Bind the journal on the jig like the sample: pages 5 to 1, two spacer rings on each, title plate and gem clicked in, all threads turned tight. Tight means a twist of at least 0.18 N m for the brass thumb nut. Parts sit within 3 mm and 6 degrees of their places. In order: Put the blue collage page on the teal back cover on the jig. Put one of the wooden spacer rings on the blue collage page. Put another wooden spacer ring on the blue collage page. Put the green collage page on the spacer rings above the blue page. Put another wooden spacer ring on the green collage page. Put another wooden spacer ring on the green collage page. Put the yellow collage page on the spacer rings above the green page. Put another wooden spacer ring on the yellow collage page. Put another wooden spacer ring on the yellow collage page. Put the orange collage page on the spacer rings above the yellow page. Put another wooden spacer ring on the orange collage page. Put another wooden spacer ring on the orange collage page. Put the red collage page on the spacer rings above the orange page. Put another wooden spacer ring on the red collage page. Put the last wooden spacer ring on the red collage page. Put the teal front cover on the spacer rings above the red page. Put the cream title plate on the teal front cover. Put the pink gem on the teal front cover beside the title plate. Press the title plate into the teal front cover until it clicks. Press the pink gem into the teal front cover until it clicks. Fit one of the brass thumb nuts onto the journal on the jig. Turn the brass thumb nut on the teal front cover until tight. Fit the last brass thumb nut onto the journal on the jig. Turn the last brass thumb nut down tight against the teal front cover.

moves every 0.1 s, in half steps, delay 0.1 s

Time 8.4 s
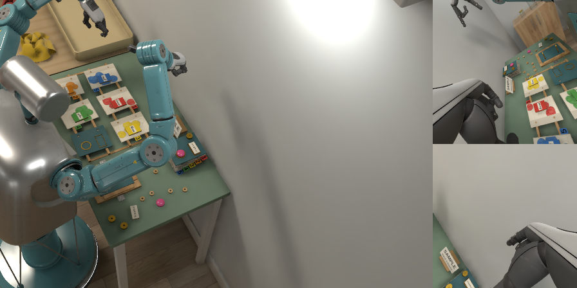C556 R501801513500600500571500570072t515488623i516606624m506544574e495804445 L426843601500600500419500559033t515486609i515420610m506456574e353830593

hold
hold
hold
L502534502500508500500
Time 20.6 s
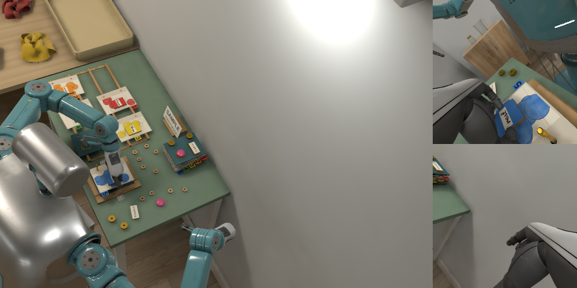C556 R549874404500600500577500564072t515488623i516606624m506544574e511845320 L454910477498600500454499589023t517479607i517427608m506455562e383861532

L500522500t499491497i501509497
Lt500497499i501503499
Lt500501500i500499500
Lt500502500
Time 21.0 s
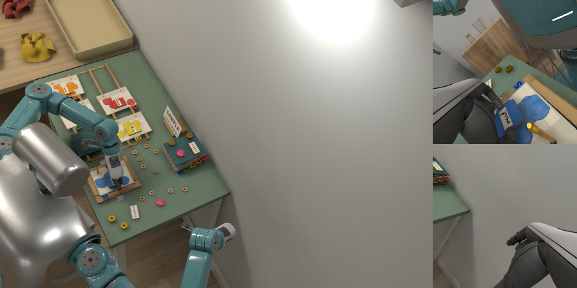C556 R549874404500600500577500564072t515488623i516606624m506544574e511845320 L454914477498600500454499589023t517480607i517427608m506455562e383863531

Lt500502500i500498500
L500500500t499503500i500498500
Lt499503501i499496500
Lm500501505
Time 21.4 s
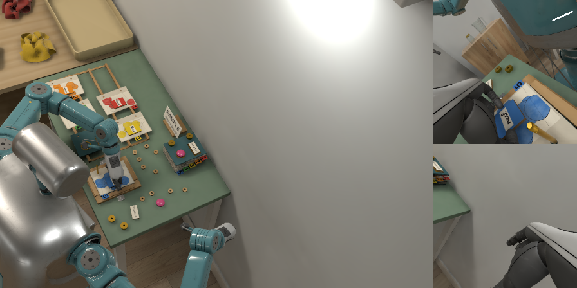C556 R549874404500600500577500564072t515488623i516606624m506544574e511845320 L454914477498600500454499589028t517483607i517424608m506455562e383863531

Lt500501500m500502507
Lm500502507
Lm500500506
Lm500499505
